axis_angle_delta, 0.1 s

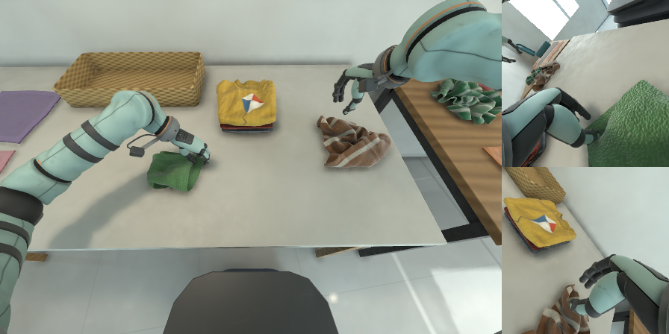R 552 -219 173, 0 0 -100, 98 19 0, 29, tips 13 19 104, 18 61 105, 3 60 105. L 490 150 18, 0 0 -100, 8 100 0, 10, tips 12 -23 104, 13 -56 106, 6 -36 62. Base. Head 0 45. Camera 200 0 468, 51 0 -86, 0 -100 0

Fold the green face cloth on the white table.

right position: 0.0 0.0 0.0; rotation: 0.11 0.02 -0.99 0.1; gripper: 3.0; thumb: 0.0 0.0 0.0; index: 0.0 0.0 0.0; middle: 0.0 0.0 0.0
left position: 0.0 0.1 -0.1; gripper: 0.7; thumb: 0.1 -0.4 0.0; index: 0.0 0.4 -0.1; middle: 0.0 0.0 0.0
base: 0.0 0.0 0.0
head: 0.1 0.0
